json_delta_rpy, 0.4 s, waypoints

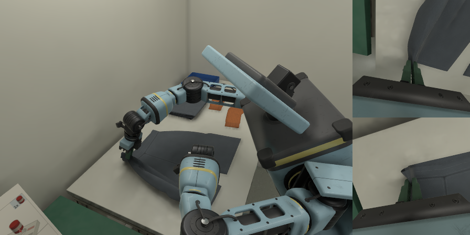R 687 -173 67, 24 -6 -97, -39 -92 -4, 7. L 364 79 91, 1 1 -100, -38 -92 -1, 4. Base. Camera 405 675 839, 5 -83 -55, -100 -5 -2

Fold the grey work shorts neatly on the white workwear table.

{"right": {"position": {"x": -14.4, "y": -35.3, "z": 30.3}, "rotation": {"roll": 7.4, "pitch": -3.2, "yaw": -0.2}, "grip": 0.07}, "left": {"position": {"x": -16.9, "y": -40.4, "z": 45.4}, "grip": 0.00}, "base": {"forward": 0.0, "left": -0.1, "turn_left": 0.0}}
